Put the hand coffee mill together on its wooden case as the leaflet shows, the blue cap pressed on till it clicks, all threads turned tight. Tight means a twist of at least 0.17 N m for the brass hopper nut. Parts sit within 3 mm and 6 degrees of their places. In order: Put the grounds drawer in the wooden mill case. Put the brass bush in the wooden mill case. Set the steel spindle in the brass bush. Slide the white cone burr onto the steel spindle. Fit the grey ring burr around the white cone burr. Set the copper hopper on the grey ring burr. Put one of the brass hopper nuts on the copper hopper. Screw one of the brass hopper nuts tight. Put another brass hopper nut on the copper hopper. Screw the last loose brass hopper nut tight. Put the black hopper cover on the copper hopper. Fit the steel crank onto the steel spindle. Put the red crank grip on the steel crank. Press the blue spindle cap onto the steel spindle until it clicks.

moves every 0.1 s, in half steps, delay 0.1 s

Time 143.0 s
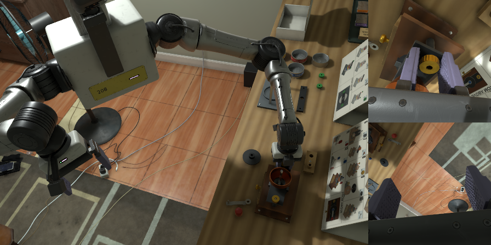C551 R429660338525596491413518454094e343648352 L561773402498600495598502519030e555709484

L502502500503380507500e498504500
L500500500503380507500
L500498500503380507500
L500500502503380507500
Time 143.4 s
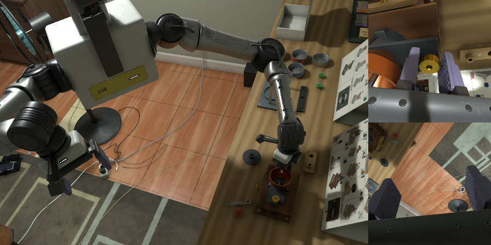C551 R429660338525596491413518454094e343648352 L561773402498600496549505587030e554711484

L500500502501380506500
L500500500501378504500
L500500500503380505500
L500502502505380505500e496508497
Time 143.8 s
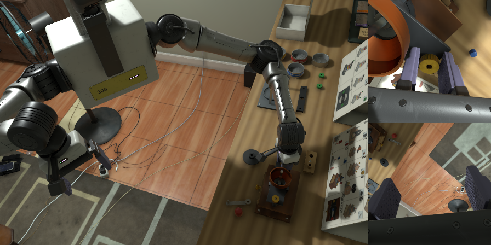C551 R429660338525596491413518454094e343648352 L561773402498600496466503594030e553714484

L500500502508380501500
L500500500508388499500
L498500500506426499500
hold
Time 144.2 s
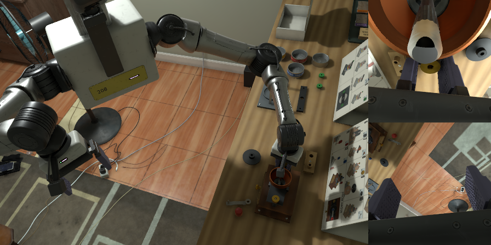C551 R429660338525596491413518454094e343648352 L561773402499600500412499547030e552716483

hold
L502500500
hold
hold
L500500500500500500470
